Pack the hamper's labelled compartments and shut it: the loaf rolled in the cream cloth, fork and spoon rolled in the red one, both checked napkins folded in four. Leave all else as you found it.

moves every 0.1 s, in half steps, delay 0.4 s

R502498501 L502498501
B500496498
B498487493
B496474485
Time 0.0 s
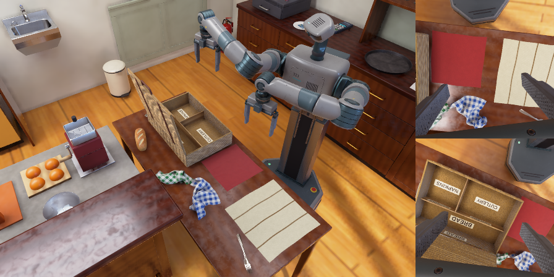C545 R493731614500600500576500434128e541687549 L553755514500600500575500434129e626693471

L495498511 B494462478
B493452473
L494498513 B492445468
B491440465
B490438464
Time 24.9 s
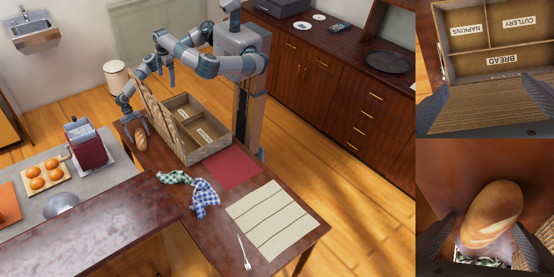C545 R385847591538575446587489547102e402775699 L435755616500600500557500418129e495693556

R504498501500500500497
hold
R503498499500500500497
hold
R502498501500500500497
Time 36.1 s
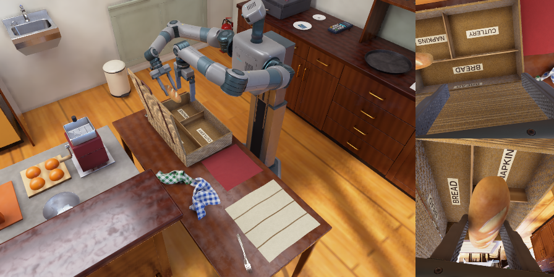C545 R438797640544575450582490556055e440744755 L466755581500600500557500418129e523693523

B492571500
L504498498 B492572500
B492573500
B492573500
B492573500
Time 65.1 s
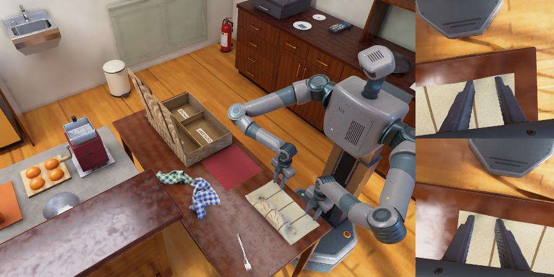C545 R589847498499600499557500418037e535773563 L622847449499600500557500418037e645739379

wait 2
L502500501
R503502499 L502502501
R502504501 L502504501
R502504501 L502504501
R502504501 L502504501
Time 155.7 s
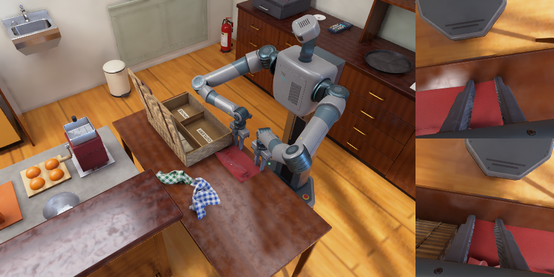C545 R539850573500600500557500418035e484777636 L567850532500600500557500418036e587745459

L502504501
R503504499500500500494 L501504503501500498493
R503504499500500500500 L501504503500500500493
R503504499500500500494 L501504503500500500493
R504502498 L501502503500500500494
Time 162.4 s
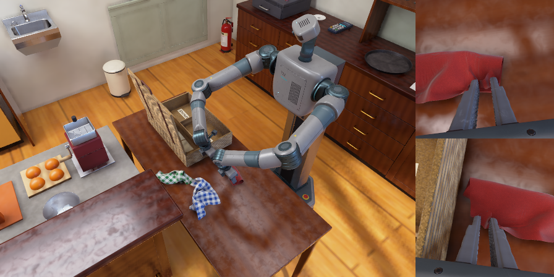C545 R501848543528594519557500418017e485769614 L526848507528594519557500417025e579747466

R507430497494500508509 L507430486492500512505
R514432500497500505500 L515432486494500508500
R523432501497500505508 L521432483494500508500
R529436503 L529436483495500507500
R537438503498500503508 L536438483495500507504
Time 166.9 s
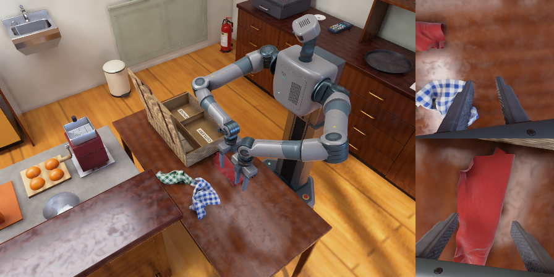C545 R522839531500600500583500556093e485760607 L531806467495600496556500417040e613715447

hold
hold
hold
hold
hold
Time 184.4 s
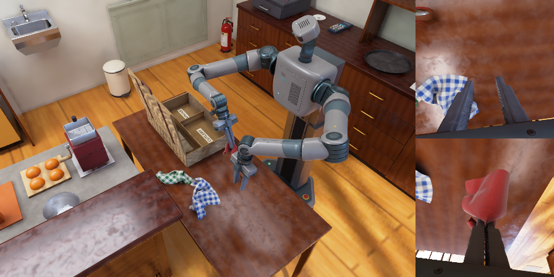C545 R527806531530585456582500557003e478760640 L529804466493600495556500417040e614715447

hold
hold
hold
hold
R504498501
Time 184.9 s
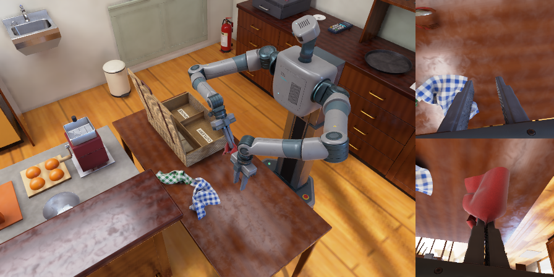C545 R527806531535579449582500557003e479764646 L529804467493600495556500417040e614715447

hold
hold
hold
hold
hold
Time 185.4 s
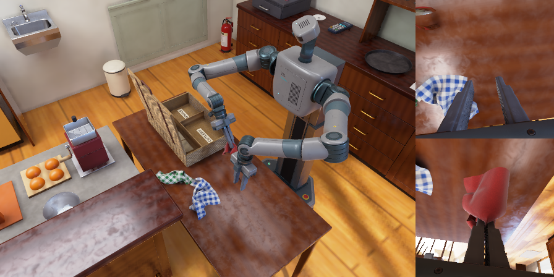C545 R527806531535579449583500557003e479764646 L529804466493600495556500417040e614715447

hold
hold
hold
hold
hold
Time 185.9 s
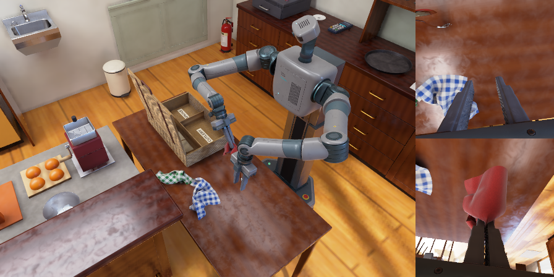C545 R527806531535579449582500557003e479764646 L529804466493600495556500417040e614715447

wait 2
L516502511506502502506
L533508523514504505516
L554514537522508508500
L571518549526510511510
L581522556531512512500
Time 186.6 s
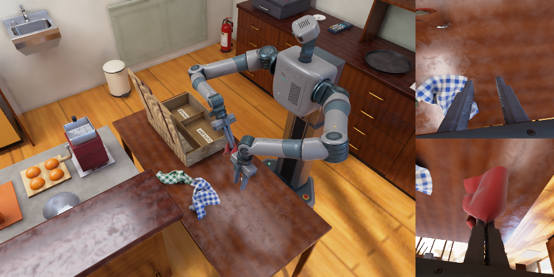C545 R527806531535579449582500557003e479764646 L529804467493600495556500417041e614715447

L584522558534512514510e600544474
L582522557535514512500
L582522557535514512510
L583520560534514511500
L580518557533512513504
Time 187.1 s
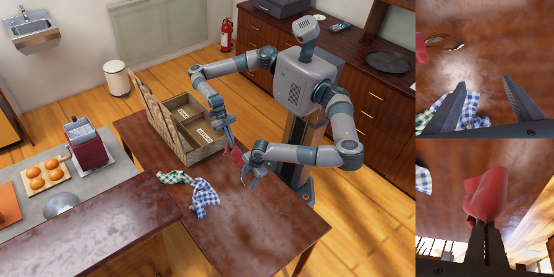C545 R527806531535579449582500557003e479764646 L542808475487598513550518416076e628720442

L568514549528510509500
L553512536522508508500
L530506523
L514502512506502502500
hold
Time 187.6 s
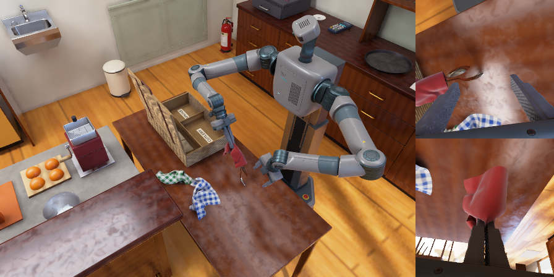C545 R527806531535579449582500557003e479764646 L559812487480590538539543419090e650730439

hold
hold
R502506504 L505498496
R501516503502500501500e501506503 L510496490498500499504e504492501
R501528503503500502500e504508488 L515494481497498498500
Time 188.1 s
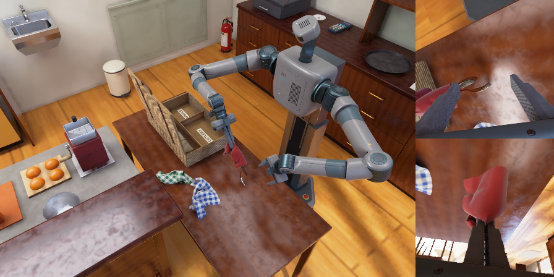C545 R527806531535579449582500557003e479764646 L564814490479587545536550421090e658734439

R502534501507500505500e503512485 L519492476
R504538501507500505500 L521490473497498498500
R503538499505500506500 L524490473497498498505
R503540499505500506500 L521490473496496499500
R504540498505500506500 L520490475496496499500
R504540498508500506500 L520490475494496498500
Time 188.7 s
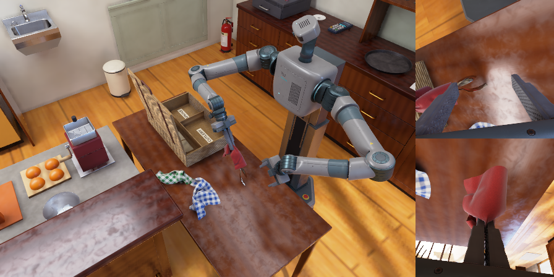C545 R527810531534580451582500557003e479765645 L566813488479587544537549421094e661733439

R505542496510500507500 L519492476495496497505
R505540496512500508500 L518492478
R507540493512500508500 L518492478497496498500
R508538491513500509500 L516492480
R510536490513500509500 L515492481498496499504
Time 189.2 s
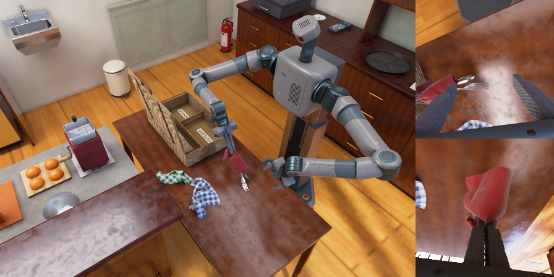C545 R528819530531584455582500557003e480769641 L571811481479589541539546421099e667733440

R511534488512500511500 L515492481498496499500
R511534488510500510500 L514492483
R511534488510500510500 L514492483497496498500
R511534488512500508500 L513490485497496498506
R511534488515500510500 L513490485
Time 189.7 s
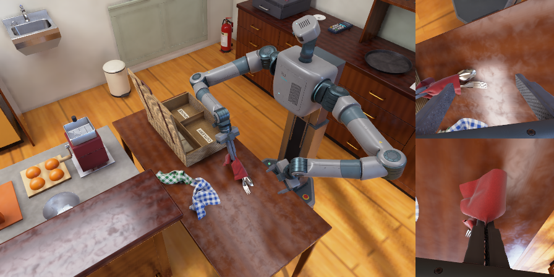C545 R529828528526589463582500557003e482770633 L574810476479590539542544421108e671733441

R511534488515500510500 L513490485498500499504
R512534486516500511500 L513492485
R512534486515500513500 L513492485499500502505
R510532485515502513500 L514492487
R512530486515502513500 L514490487500500500504
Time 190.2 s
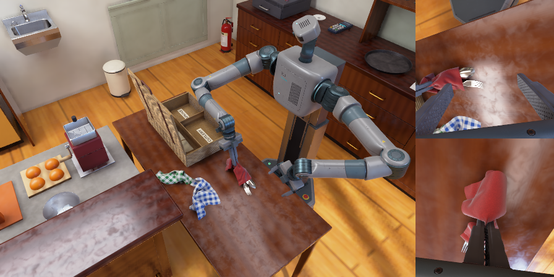C545 R531836525520594472582500557003e484772622 L577809472479591537545542421114e675733441

R512528486516500511500 L512490486
R512528486516500511500e525496435 L511490488e504492501
R511524488513500509500e523496445 L508492491
R508518491510500507500 L506494495
R505510496 L504496498
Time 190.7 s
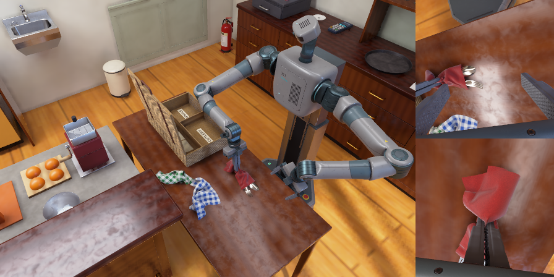C545 R534844522511598483583500556003e488773609 L580807468479591537545542421127e678733442

hold
hold
hold
hold
hold
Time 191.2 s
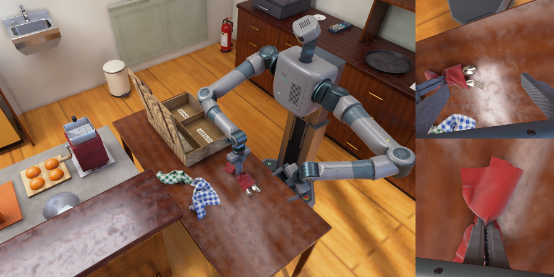C545 R535848519505600492583500556003e492772599 L581806466479591537544542421127e679732443

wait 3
R502502504500500500510
R502502504500500500521
R502500504
R502500504500500500512
hold
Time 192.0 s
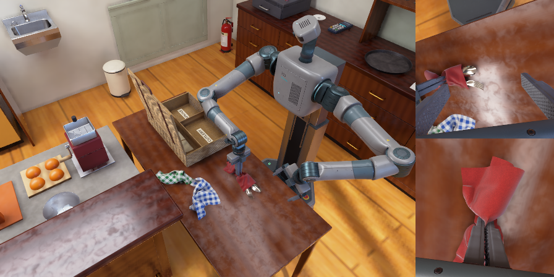C545 R535848519505600493583500556005e493772598 L581806466479591537545542421127e679732443

R501498503500500500512
hold
R501498503498500499512
hold
hold
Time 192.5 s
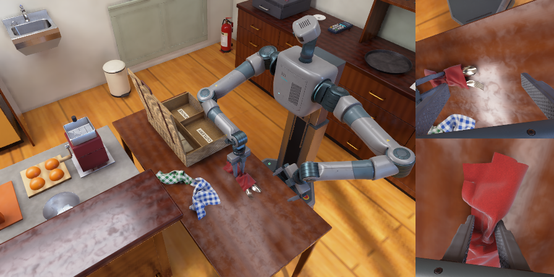C545 R536849519505600493583500556048e493772598 L581806466479591537545542421127e679732443

hold
hold
hold
hold
hold
hold
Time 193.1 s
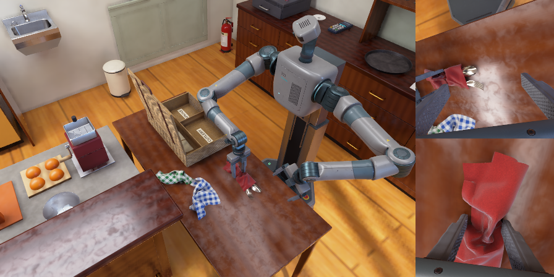C545 R536849519505600493583500556060e493772599 L581806466479591537545542421127e679732443

R499484504499500502503
R499468504499500502507
R497446505502500501500
R494432508502500501506
R491424513503500502500
R489424519505500503505
R485426526505500503500
R483428532505500503505
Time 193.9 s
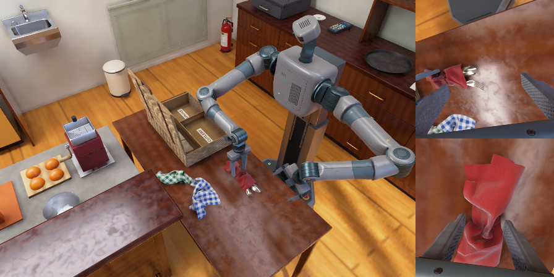C545 R535843519505600493583500556074e492770599 L581806466479591537545542421127e679732443

R478432536505500503500
R476434539505500503505
R473438542506500502500
R472442544506500502500
R474452541505500503500e483460525
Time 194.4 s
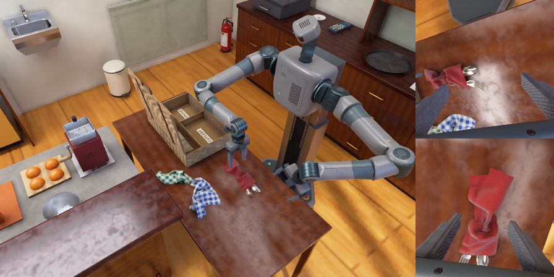C545 R532827524502600496583500556083e488760600 L581806466479591537545542421127e679732443

R480464532
R489478519
R496490512503500499503
hold
R501498503500500500500
